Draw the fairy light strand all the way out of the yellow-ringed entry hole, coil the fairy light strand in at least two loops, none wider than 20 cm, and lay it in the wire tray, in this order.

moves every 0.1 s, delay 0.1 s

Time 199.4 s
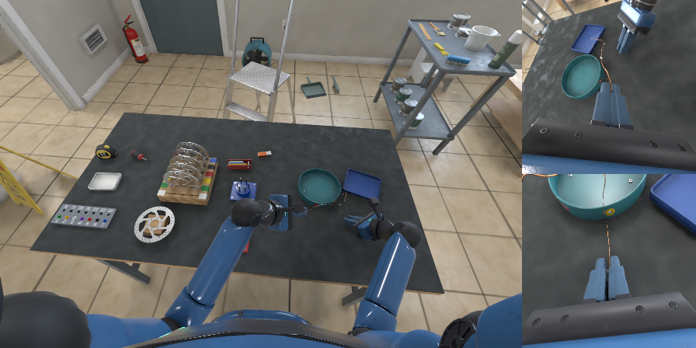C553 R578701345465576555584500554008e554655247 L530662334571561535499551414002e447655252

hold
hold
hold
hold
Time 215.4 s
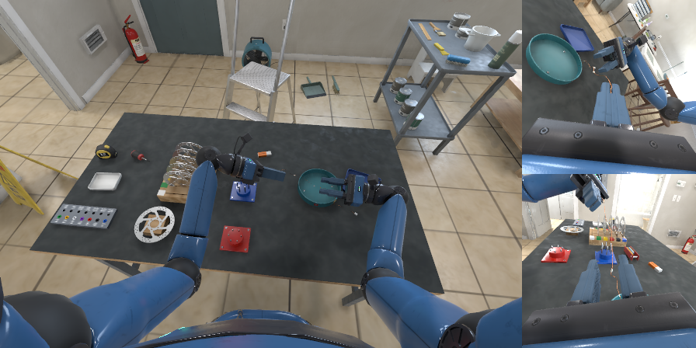C553 R548666360403507524520470593030e569648276 L515649357594534498521437425002e449648282

R500500500500500500500
hold
hold
hold
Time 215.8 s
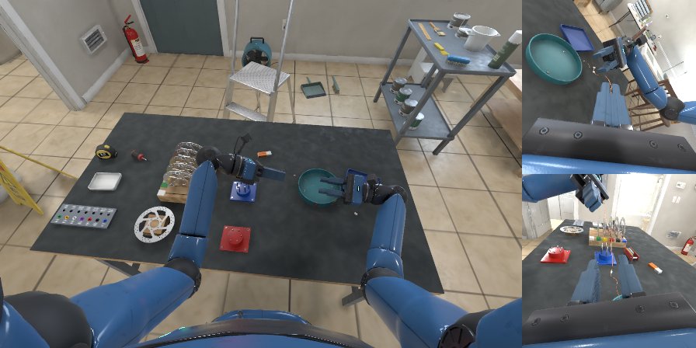C553 R547665361403507523520469593030e568648277 L515649357594534498521437425002e449649282

hold
hold
hold
hold
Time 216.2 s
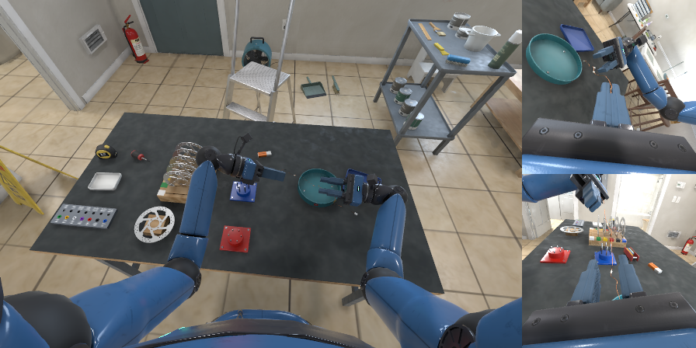C553 R547665361403507524520469593030e569648276 L515649357594534498521437425002e449648282

hold
hold
hold
hold
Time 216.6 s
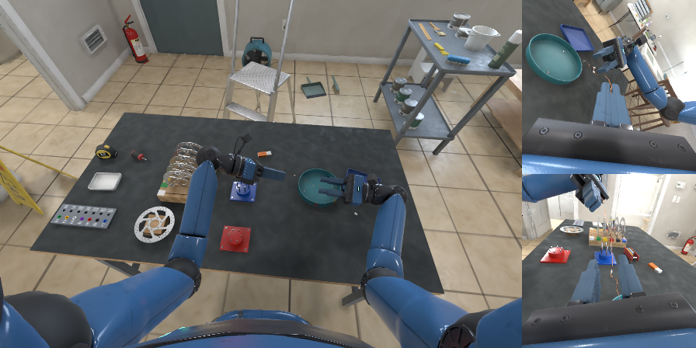C553 R547665361403507524520469593030e569648276 L515649357594534498521437425002e449648282

hold
hold
hold
hold
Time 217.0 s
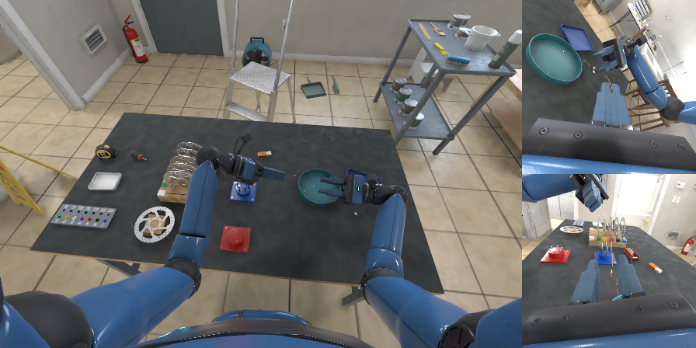C553 R547665361403507524520469593030e569648276 L515649357594534498521437425002e449648282

hold
hold
hold
hold
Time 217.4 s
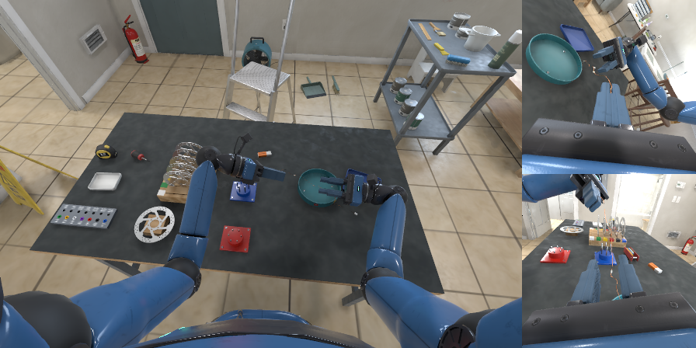C553 R547665361403507524520469593030e569648276 L515649357594534498521437425002e449648282

hold
hold
hold
hold
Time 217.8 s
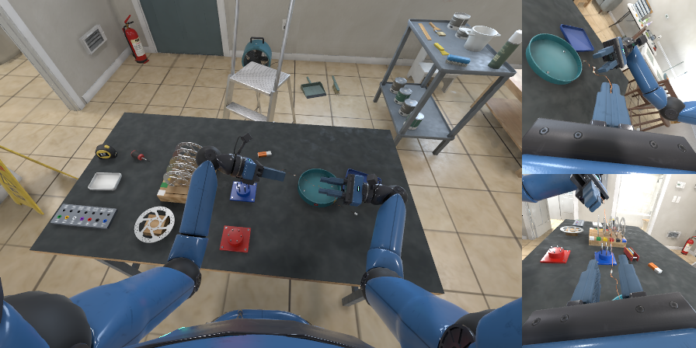C553 R547665361403507524520469593030e569648276 L515649357594534498521437425002e449648282

R499500500
R493503502
R488506504
R485508505
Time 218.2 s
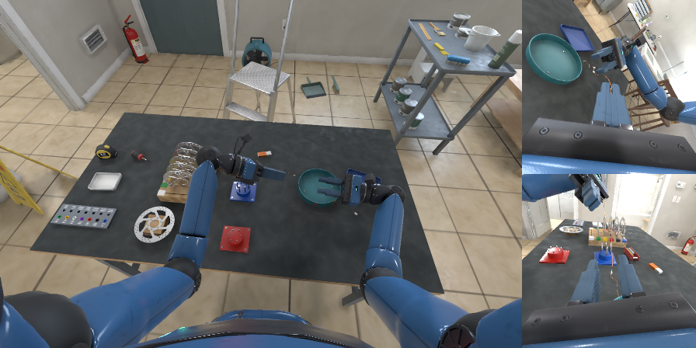C553 R545666361403507524520469593030e568648277 L515649357594534498521437425002e449648282

R486508506
R492505503
R497501501
hold
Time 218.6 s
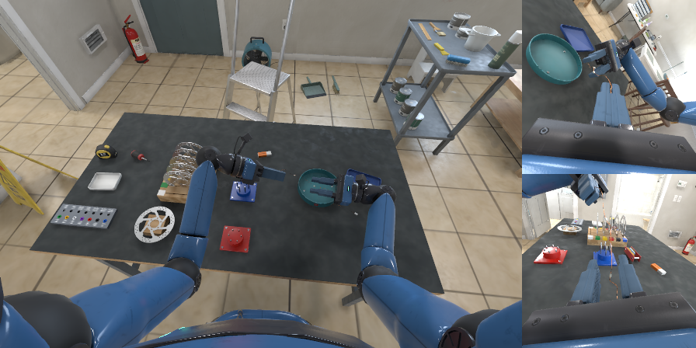C554 R544668361403507525522469592030e569647275 L518648355594534496519437425002e451648281

hold
hold
hold
hold
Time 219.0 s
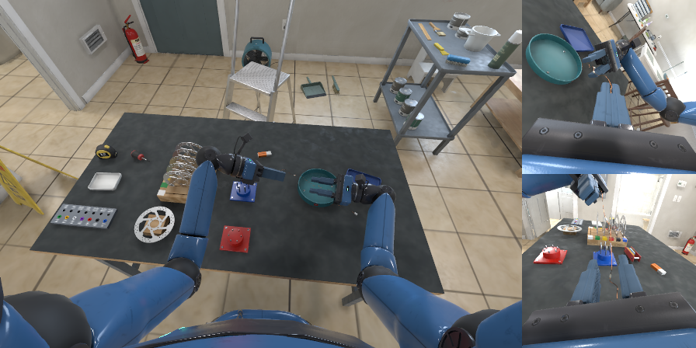C553 R540669363403507524520469593030e566648278 L515649357594534498521437425002e449648282

hold
hold
R500499499500500500470
hold
